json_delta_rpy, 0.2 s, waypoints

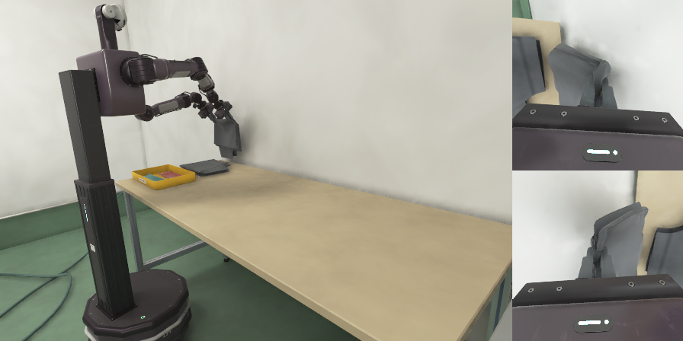R 757 -39 298, 63 -11 -77, -76 13 -64, 8. L 791 159 295, 63 -11 -77, 76 -13 64, 8. Base. Camera -637 -1432 455, 73 64 -24, 65 -76 -5

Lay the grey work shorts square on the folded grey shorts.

{"right": {"position": {"x": 4.7, "y": -2.5, "z": -14.2}, "rotation": {"roll": -0.1, "pitch": -0.2, "yaw": 0.0}, "grip": 0.04}, "left": {"position": {"x": 4.4, "y": -2.1, "z": -13.4}, "rotation": {"roll": 0.3, "pitch": -0.5, "yaw": 0.0}, "grip": 0.04}, "base": {"forward": -0.1, "left": -0.1, "turn_left": 0.0}}
